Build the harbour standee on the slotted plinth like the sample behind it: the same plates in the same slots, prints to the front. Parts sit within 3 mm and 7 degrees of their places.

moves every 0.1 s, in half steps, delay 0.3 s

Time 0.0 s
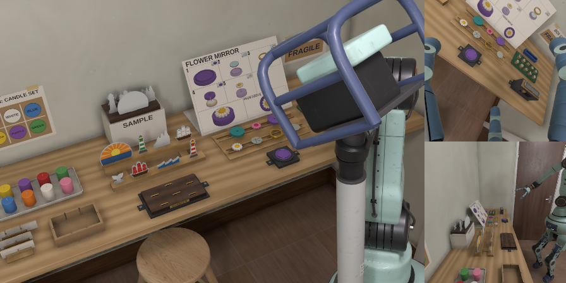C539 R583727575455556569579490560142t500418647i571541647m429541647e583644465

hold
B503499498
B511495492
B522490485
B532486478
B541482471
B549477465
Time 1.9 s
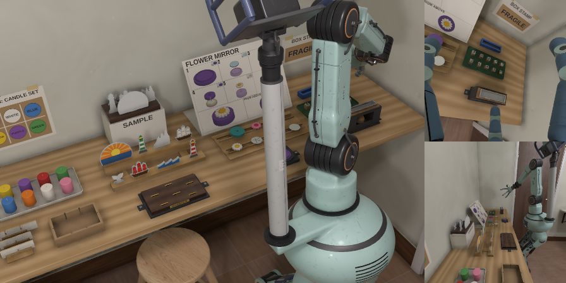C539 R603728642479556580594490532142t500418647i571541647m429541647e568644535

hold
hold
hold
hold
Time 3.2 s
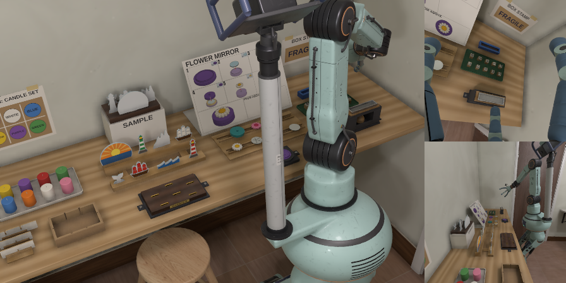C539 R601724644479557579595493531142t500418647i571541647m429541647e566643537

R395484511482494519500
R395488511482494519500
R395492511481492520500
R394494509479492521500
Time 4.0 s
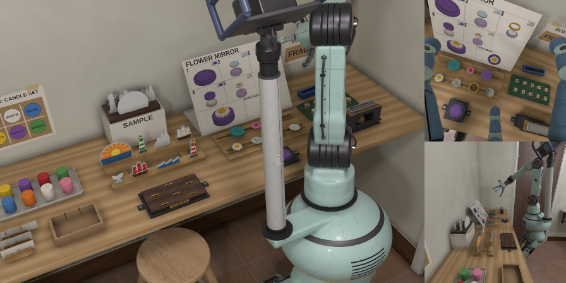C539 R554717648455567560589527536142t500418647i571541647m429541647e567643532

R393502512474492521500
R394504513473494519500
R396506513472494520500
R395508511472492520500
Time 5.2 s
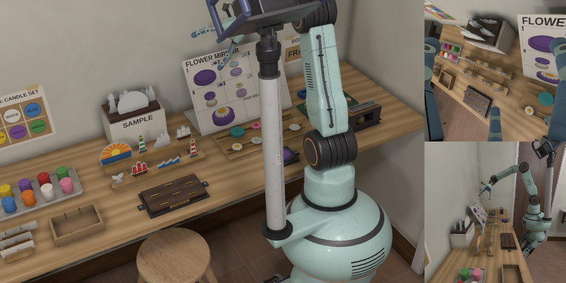C539 R487721654426566512567572516142t500418647i571541647m429541647e560652567

R459510506491498504500
R477506502
R492502502
hold
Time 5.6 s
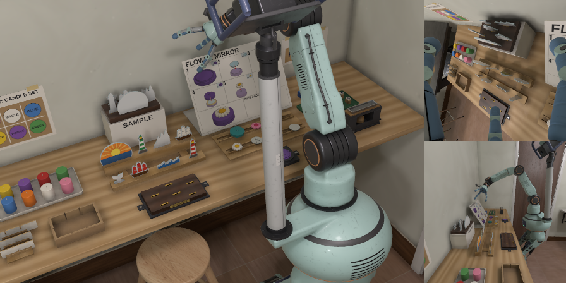C539 R471724655422563501563577508142t500418647i571541647m429541647e553659578

hold
R487488501498500501500
R469482503
R442508507496500502500
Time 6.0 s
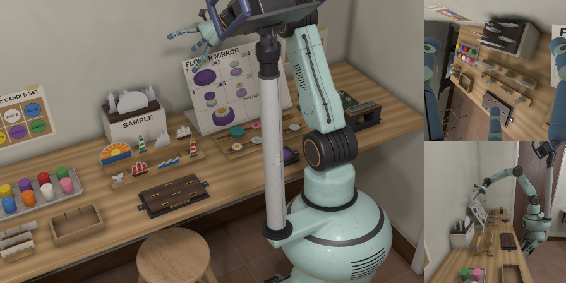C539 R467725655422562499562578507142t500418647i571541647m429541647e551661580

R420542508495500503500
R412566510495500503500
R416576508495500503500
R424580506495500503500
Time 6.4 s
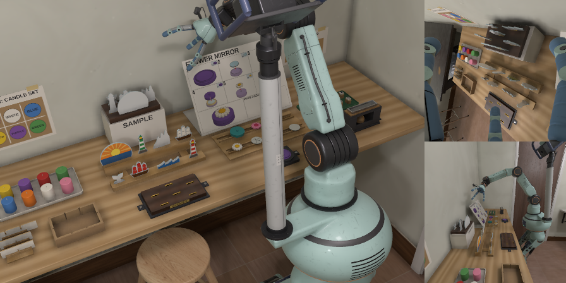C539 R461724656422562498562578506142t500418647i571541647m429541647e548663582

R429582508495500503500
R437584507495500504500
R450578505497500503500
R469558503
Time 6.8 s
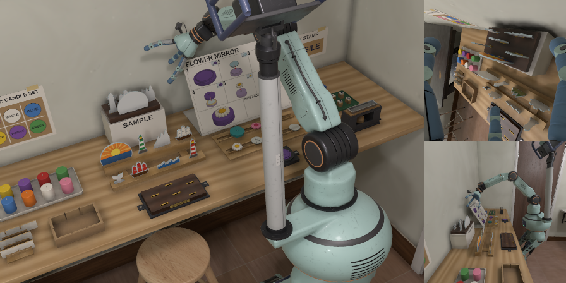C539 R443740657421561495561579503142t500418647i571541647m429541647e537676590

R487532500
R497512499
R500504500
hold
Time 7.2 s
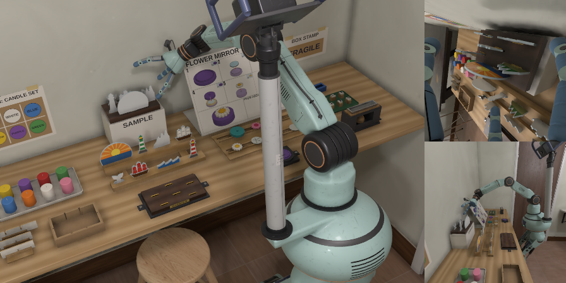C539 R432756658420560493560580501142t500418647i571541647m429541647e529688596

hold
R502494499504498498500t500505500i495497500m505497500
R503488497507494497500t500512500i490494500m510494500
R502484495509492496500t500511500i490494500m510494500
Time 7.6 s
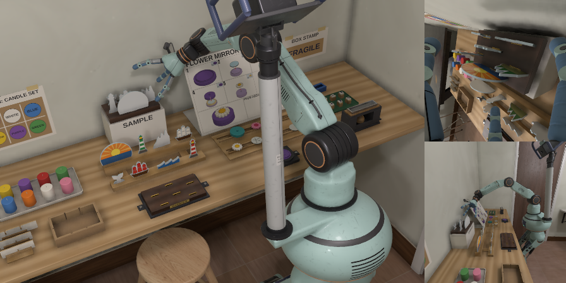C539 R431757658420559493559580501142t500418647i571541647m429541647e529689596

R501484493510492493500t500509499i491495499m509495499
R501488488512490492500t500506500i491495500m509495500
R501492484515488493500t500505500i490495500m510495500
R504496480518484492500t500506500i490494500m510494500
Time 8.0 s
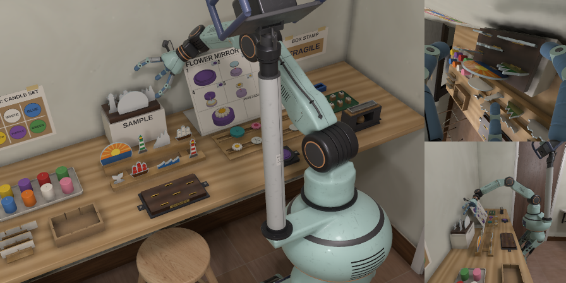C539 R431755658422562493561579508123t500430647i560535647m440535647e529688596

R504496476519484489500t500507500i490494500m510494500
R504498474519482489500t500508500i490494500m510494500
R504500476517482490500t500508500i490494500m510494500
R503502479517482490500t500508500i490494500m510494500
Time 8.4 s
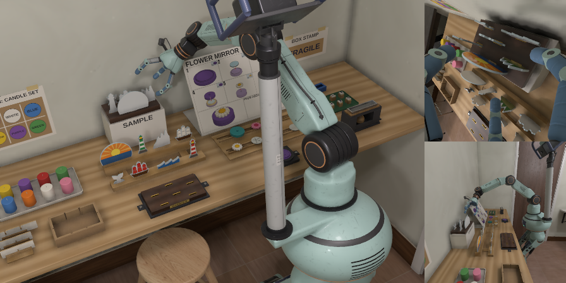C539 R432753654426567493564573523101t500437647i549528647m451528647e529684593

R503506479517480490500t500509500i490494500m510494500
R503508479519480489500t500509500i489494500m511494500
R503508479519480489500t500511500i489494500m511494500
R503508479517480490500t500512500i495497500m505497500
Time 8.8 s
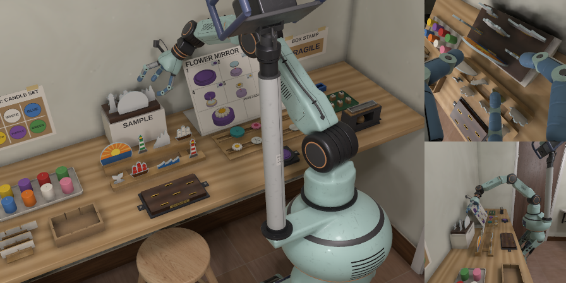C539 R433754649433574494565563541076t500448647i537521647m463521647e528681589

R504510480515480489500t500512500i495497500m505497500
R503510483515480489500t500512500
R501510484517478488500t500504499i493496498m507496498
R502510481517478488500t500512496i482490492m518490492
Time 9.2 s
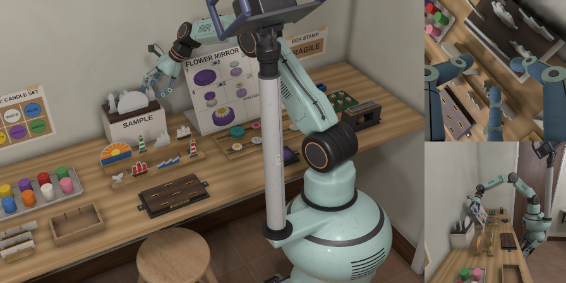C539 R434756644440579494562551559051t500461647i527516647m473516647e527679587

R503510483515478489500t500505499i495497498m505497498
R503510483513478490500t500510497i491495496m509495496
R501510484513476490500t500497502i510506504m490506504
R501510484513476490500
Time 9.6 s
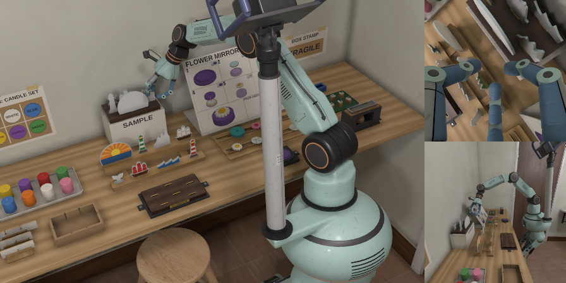C539 R435758641448585495555538574025t500474645i515509643m485509643e526678584

R501512484513478490500
R503512483512478488500
R502512486512476488500
R502512486512476488500
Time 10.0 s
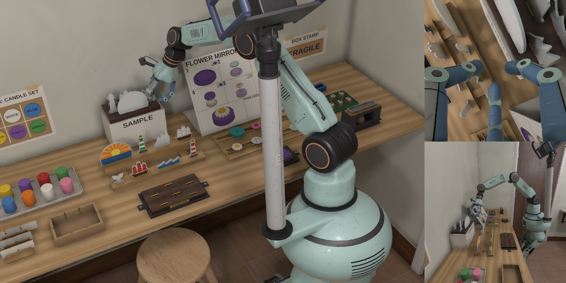C539 R436761637455589495544526586035t500473646i521513646m479513646e524678583

R502514486510476489500
R501514484510476489500
R502516486508476490500
R502516486508474488500
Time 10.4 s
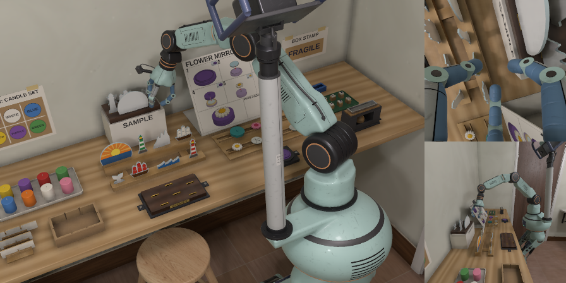C539 R436763634464593497530515594039t500472646i524514646m476514646e522678581

R502514486508474488500
R502514486508476490500
R501516484508476490500
R501518484506474489500
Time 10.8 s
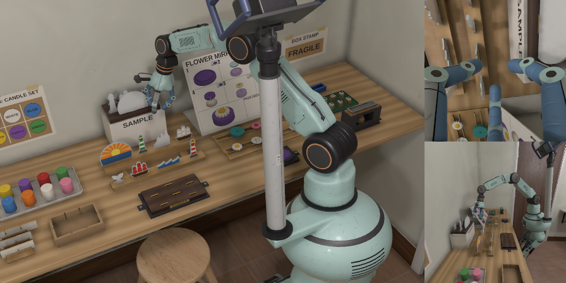C539 R437767631473596497512506599039t500472646i524514646m476514646e519680580

R502520486505474487500
R503520488506474489500
R500518487506474489500
R500520487504476489500
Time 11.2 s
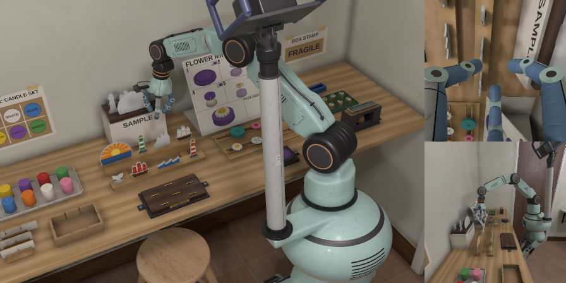C539 R438771627482598498493501600039t500472646i524514646m476514646e516682579

R499522489502478490500
R500522491502480490500
R500522491502480490500
R501518493503482492500
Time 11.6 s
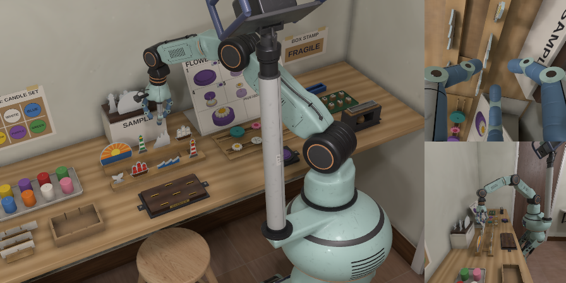C539 R438775625490599499475499597039t500472646i524514646m476514646e513685578

R502516495501484493500
R501512497502490495500
R499510498501494497500
R499508498499496498500
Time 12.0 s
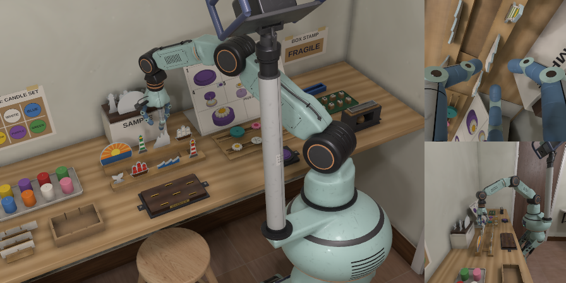C539 R439779623497600499461499592039t500472646i524514646m476514646e510688578

R502506499499496498500
R502504499
hold
hold
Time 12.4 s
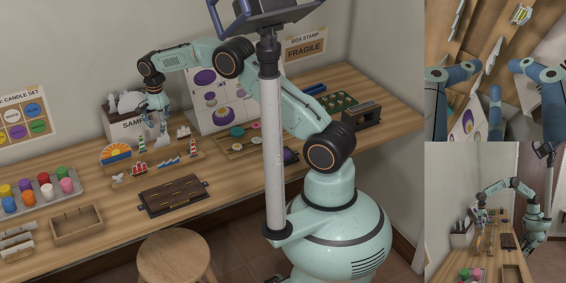C539 R439781623499600500457500590039t500472646i524514646m476514646e509690578

hold
R496512500502500499500t500505500i496498500m504498500
R493526499
R496542500t500505500i496498500m504498500
R498548501t500505500i496497500m504497500
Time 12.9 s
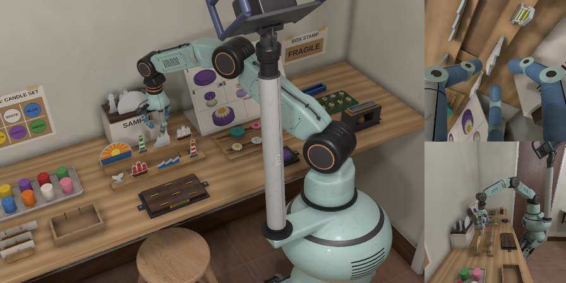C539 R439782623500600500456500590039t500472646i524514646m476514646e508690578

R500542500t500505500i496497500m504497500
R500532500t500505500i496497500m504497500
R500520500t500505500i496498500m504498500
R500510500t500505500i496498500m504498500
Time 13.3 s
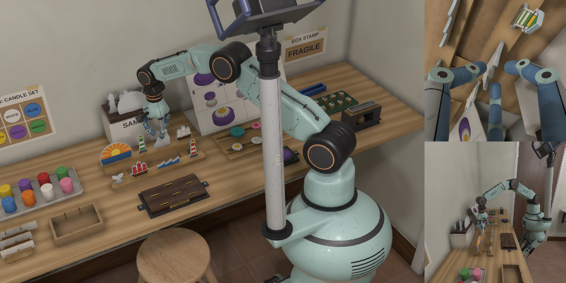C539 R438791622500600500456500590027t500479646i519511646m481511646e506695579

R500504500t500505500i496498500m504498500
Rt500505500i496498500m504498500
Rt500505500i496497500m504497500
Rt500505500i496497500m504497500
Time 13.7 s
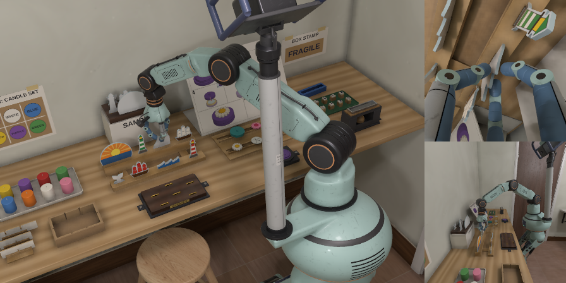C539 R438795623500600500456500590015t500486646i514508647m486508647e505697580

Rt500499500i500499500m505497500
R500496500m505497499
R500480500500494500500m506496499
R500464496500486500500t500509496i491495495m507495495
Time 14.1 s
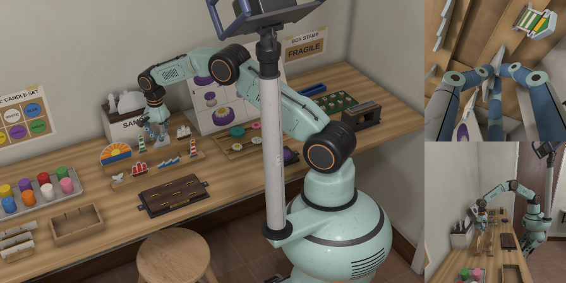C539 R438795622500600500456500590008t500489647i511507647m489507647e505697580

R501458478500466500500t500521489i477487485m520488485
R501460460500444500500t500530480i468481472m529482472
R502468451500432500500t500531478i469480471m531480469
R501482449500432500500i469481470
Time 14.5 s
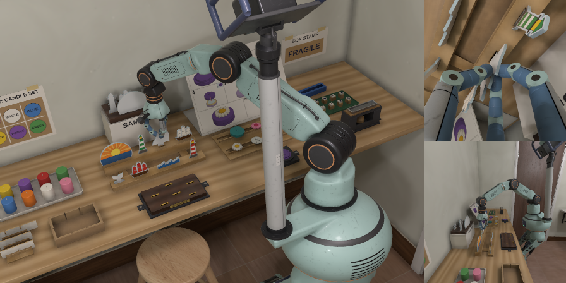C539 R438789621500600500445499583001t500490646i507505645m495505646e507693578

R500490452500432500500t500529479m531480467
R501494453499432498500
R502498453499432498500
R501498455497432499500
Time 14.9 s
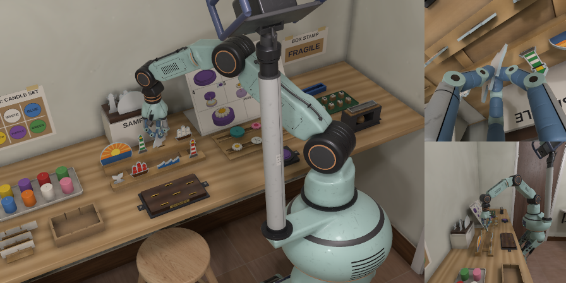C539 R438784611499600501414499552000t500491646i505505644m495505645e508686573

R501500455497430499500m531480468
R501500458500432500500
R501502458500432500500
R502504457500432500500
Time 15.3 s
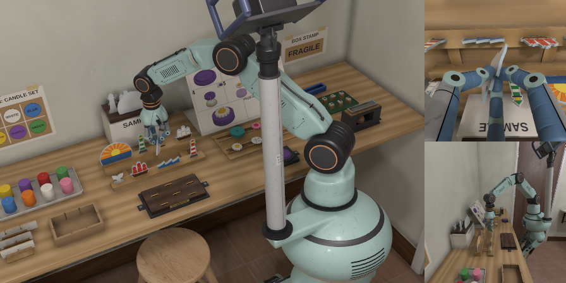C539 R438783601500600500400500502000t500491646i505505644m495505645e509682569

R501504458498432501500
R501504458498432501500
R501506460499432498500
R501506458500432500500
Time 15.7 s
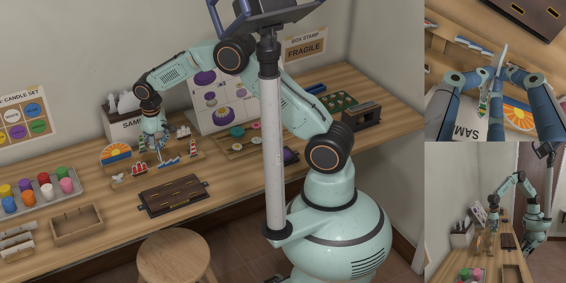C539 R439784592500600501412500452000t500491646i505505644m495505645e509678565

R502508457500432500500
R501508455500432500500
R501508455498432501500
R501512453497432499500
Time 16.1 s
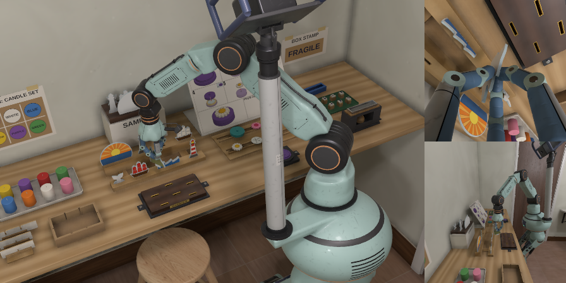C539 R439785583500600500447500415000t500491646i505505644m495505645e509676561

R500514452500432500500
R501518449500432500500
R502524451498434501500
R501530455498442501500
